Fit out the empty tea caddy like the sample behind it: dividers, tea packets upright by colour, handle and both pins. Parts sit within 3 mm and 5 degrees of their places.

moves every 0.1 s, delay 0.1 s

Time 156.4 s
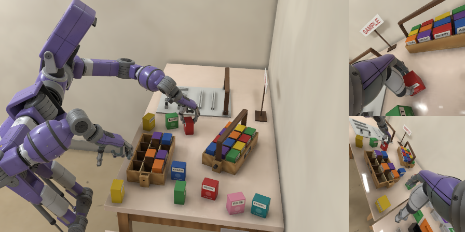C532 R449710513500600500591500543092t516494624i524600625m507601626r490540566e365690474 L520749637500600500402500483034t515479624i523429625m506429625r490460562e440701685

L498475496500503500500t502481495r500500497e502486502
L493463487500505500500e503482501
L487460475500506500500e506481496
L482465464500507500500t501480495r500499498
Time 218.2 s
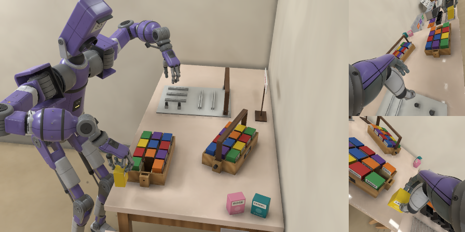C532 R454728530500600500599500489035t516520624i524570625m506570625r490542557e358670519 L498710676500600500443500582054t515488624i524419625m506419625r490460566e439675752

R530479533500502500500r500501499e537479503
R531485534500502500500
R531488534500502500500
R527497530501502500500
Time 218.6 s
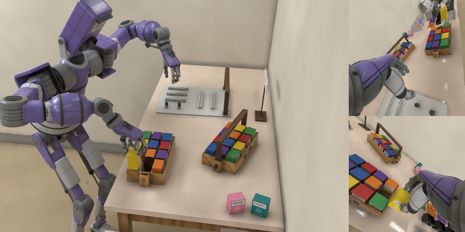C532 R466720542500600500599500486035t516520624i524570625m506570625r490542556e370664520 L498710676500600500443500582054t515488624i524419625m506419625r490460566e439674752

R521503523
R513510514500501500500
R506514506e510501502
R501511501
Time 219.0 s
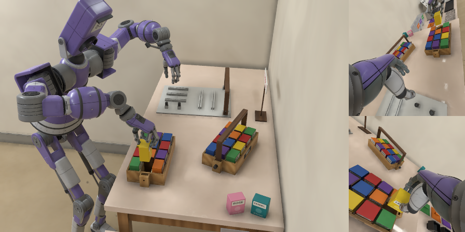C532 R475721552499600500599501484035t516520624i524570625m506570625r490543556e383662523 L498710676500600500443500582054t515488624i524419625m506419625r490460566e439674752

hold
hold
hold
R500501500
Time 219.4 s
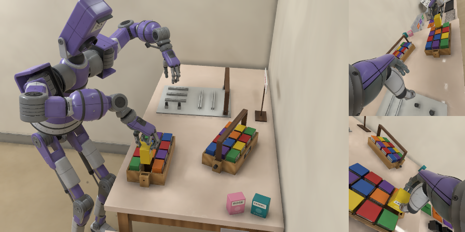C532 R475724553500600500599500484035t516520624i524570625m506570625r490543556e384662523 L498710676500600500443500582054t515488624i524419625m506419625r490460566e439674752

R500502500
R500504500499500501500
R501505500
R501505500
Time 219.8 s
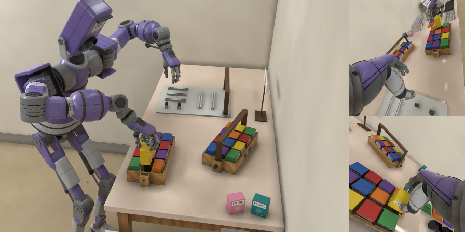C532 R475725552499600500599501484035t516520624i524570625m506570625r490543556e385662523 L498710676500600500443500582054t515488624i524419625m506419625r490460566e439674752

R500505500
R500505500
R500505500
R500505500
